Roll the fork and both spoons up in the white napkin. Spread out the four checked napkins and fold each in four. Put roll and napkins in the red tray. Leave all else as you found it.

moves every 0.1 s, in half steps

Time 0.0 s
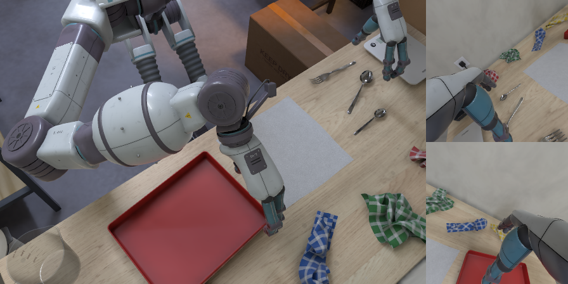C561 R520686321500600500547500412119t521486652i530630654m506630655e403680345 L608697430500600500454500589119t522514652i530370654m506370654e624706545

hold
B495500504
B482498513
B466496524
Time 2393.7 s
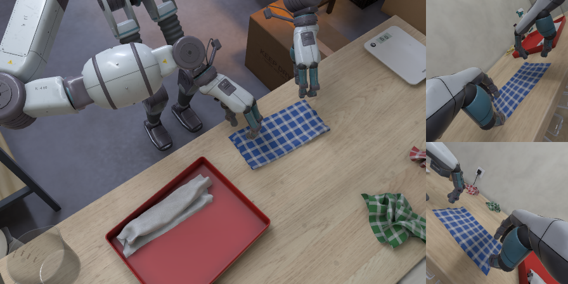C561 R518719384521596481576472441043t521526653i530590655m506590654e376680377 L562719421509596474490526596044t521474653i530410655m506410655e609661562

R537490453506468505500 L488492497507528507500
R539488451506466505500 L486490495507530507500
R539490453506464505500 L486490495508530505500e505466490
R536490457505464507500 L485490493508530505500e505464484
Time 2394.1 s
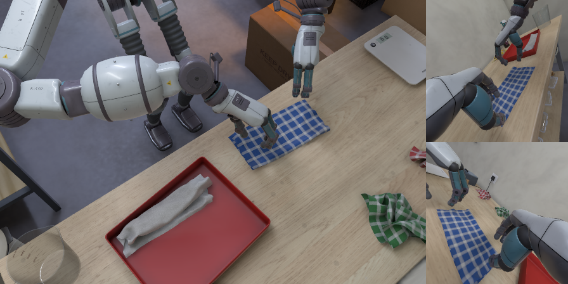C561 R526717375519598490589478461044t521526653i530590655m506590654e377673374 L558717420501598479511521597044t521474653i530410655m506410655e610655561

R534490461505466507500 L485492493508530505500
R531490467506466505500 L483492490508530505500
R527494472503466506500e527468487 L483494490508530503500
R522494480501468506500e529470489 L483496488508530501500
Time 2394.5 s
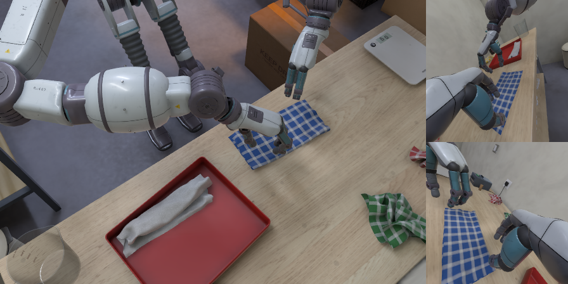C561 R532716369516599497597484484044t521526653i530590655m506590654e383666371 L554716419496599484531516594044t521474653i530410655m506410655e611650556

R519494490501470506500 L485498487508530501500
R518496500501470506500 L484498482506530499500
R519502508499468506500 L480504480506530497500
R527504517499466508500 L476504474507534495500
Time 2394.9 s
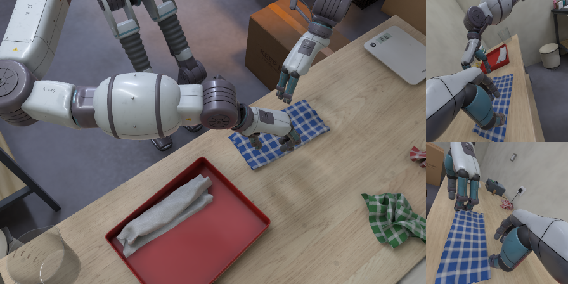C561 R536716369511599500599489506044t521526653i530590655m506590654e390663370 L550716415495599490552511585044t521474653i530410655m506410655e611648547

R534504521499466508500 L475504468507536495500
R542506526499466508500 L473506465507536495500
R546508528497466508500e573500497 L473508463507536495500e491504421
R545508530497468508500e574498499 L473510463507536495500e489504421
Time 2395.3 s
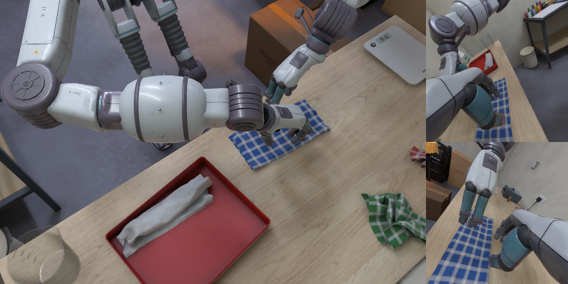C561 R544717375505600500595495531044t521526653i530590655m506590654e403664369 L545717408497600496573505568044t521474653i530410655m506410655e610650532

R541508530497470508500e572502501 L475510466507534495500e485506424
R536514527499474506500e564508504 L477514472504528496500e486510434
R532516521500478504500 L480514476504522496500
R523518516500484504500 L488518483502516496500
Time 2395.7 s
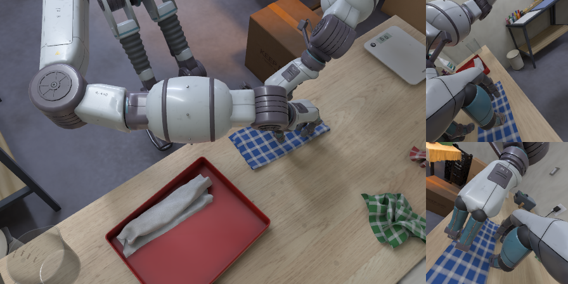C561 R551720380501600500588499548044t521526653i530590655m506590654e417665369 L540720403499600500585501553044t521474653i530410655m506410655e607651518

R515522509 L493522487502510498500
R506544505498496502500 L496544496
R502560502 L498558498
R500546500500500500500 L500546500
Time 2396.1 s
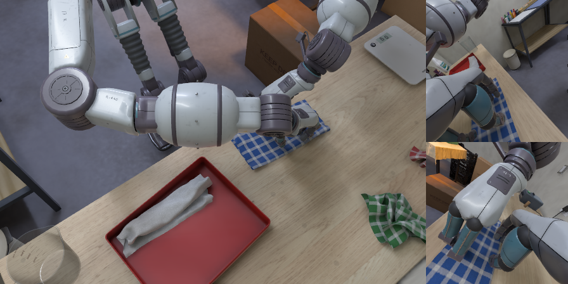C561 R553729381500600500586500550044t521526653i530590655m506590654e420670371 L540729402499600501587500550044t521474653i530410655m506410655e605656515

L500516500
L500500502
R498498502
hold
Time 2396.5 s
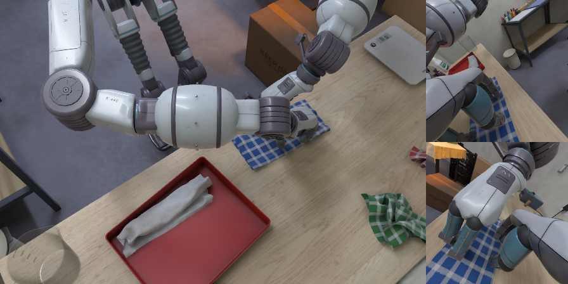C561 R552730381500600500587500550044t521526653i530590655m506590654e420671371 L540730402500600500586500550044t521474653i530410655m506410655e605657515

hold
R502506500 L500506498
R500510500e500498500 L500510500e500498498
R500510500 L500508500
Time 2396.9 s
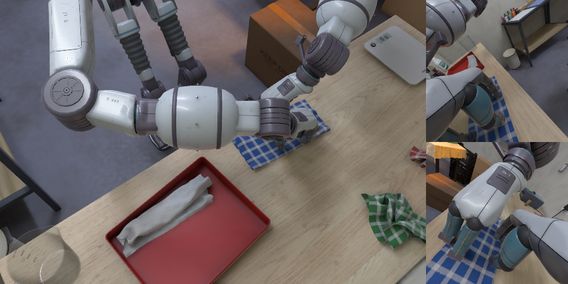C561 R552731381500600500587500550044t521526653i530590655m506590654e420671371 L540731402500600500586500550044t521474653i530410655m506410655e605657515

hold
L500502500
hold
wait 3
R500504500 L500504500
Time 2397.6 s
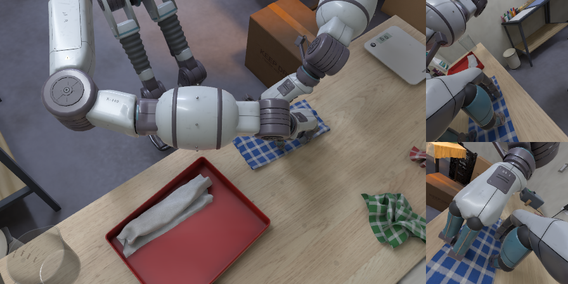C561 R553732381500600500587500550044t521526653i530590655m506590654e420671371 L540731402500600500586500550044t521474653i530410655m506410655e605657514

R500506500 L500506500
R500508500 L500508500
R500508500 L500506500
R500508500 L500506500
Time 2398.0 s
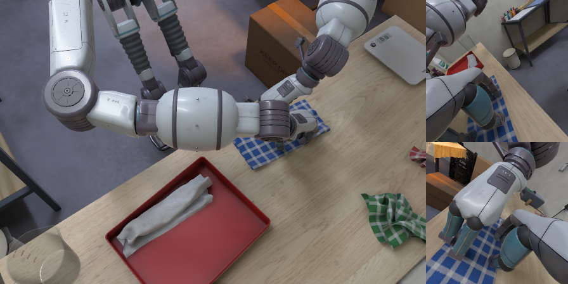C561 R553733381500600500587500550044t521526653i530590655m506590654e420672371 L540733402499600500586500550044t521474653i530410655m506410655e605658514

R500508500 L500508500
hold
Li500499500
Ri500501500
Lm500499500
hold
R500508500
Rt500503500i500497500m500497500 Lt500497500i500502500m500503500
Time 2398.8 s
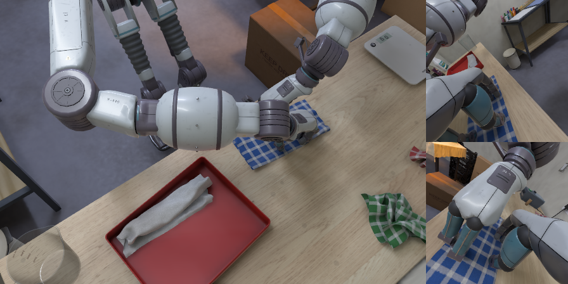C561 R553733381500600500587500550044t521526653i530590654m506590654e420672371 L540733402499600500586500550044t521474653i530410654m506410654e605658514

Rt500505500i500496500m500496500 L500506500t500495500i500504500m500504500
Ri500496500m500496500 Lm500504500
Rt500505500i500495500m500496500 Lt500495500i500504500m500505500
Rt500505500i500496500m500496500 Lt500495500i500504500m500504500
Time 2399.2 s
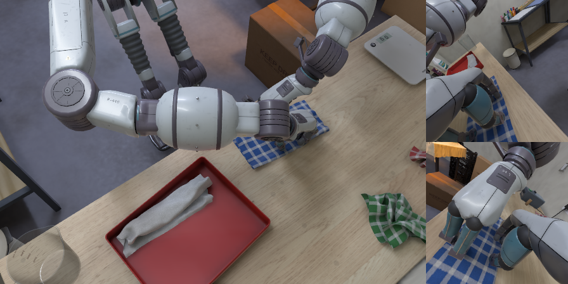C561 R552733381500600499587500550035t521530653i530585654m506585654e420672371 L539733402500600500586500550036t521471653i530415654m506416654e605658514

Ri500495500m500496500 Lm500505500
Rt500505500i500495500m500496500 Lt500495500i500504500m500505500
Rt500505500i500495500m500496500 Lt500494500i500504500m500505500
Rt500505500i500495500m500496500 Li500504500m500505500
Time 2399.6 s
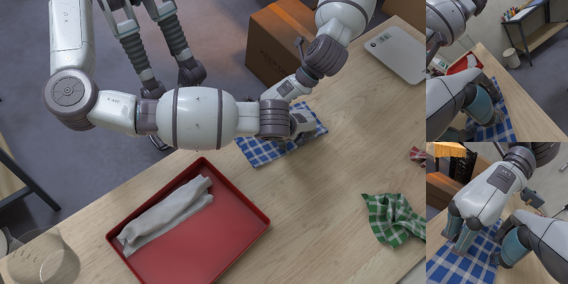C561 R552733381500600499587500550025t521534654i530579655m506580654e420672371 L540733402500600500586500550027t521468654i530419654m506422654e605658514

Rt500505500i500495500m500496500 Lt500493499i500504500m500505500
Rt501506500i500495500m500496500 Lt500493499i500504500m500505500
Rt501506500i500495500m500496500 Lt500493499i500504500m500505500
Rt500507499i500495500m500496500 L502508500t500495500i500504500m500505500
